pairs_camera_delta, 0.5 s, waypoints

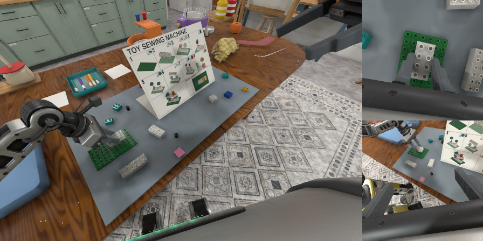R 216 -153 246, -83 31 46, 10 -73 68, 110. L -249 60 486, 30 35 89, 67 59 -46, 31. Base. Head -14 52. Camera 483, 0 -62 -79

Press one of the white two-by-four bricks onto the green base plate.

R: position x=+0 y=+0 z=+0 | L: position x=+2 y=+9 z=+11 rotation rx=+0.0 ry=+0.1 rz=+0.0 grip=-10 | base forward=+0 left=+0 turn_left=+0.0
